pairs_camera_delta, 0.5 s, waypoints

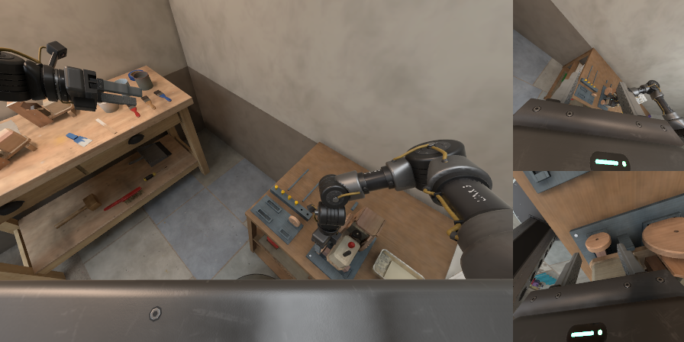R 259 275 719, 15 70 70, 74 -55 39, 66. L -317 -191 484, 75 -7 66, 66 0 -75, 70. Base. Head 0 55. Camera 1621, 0 -57 -82

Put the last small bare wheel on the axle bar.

R: position x=-32 y=-33 z=+18 rotation rx=-2.4 ry=+15.1 rz=+27.6 | L: position x=+0 y=+0 z=+0 | base forward=+0 left=+0 turn_left=+0.0
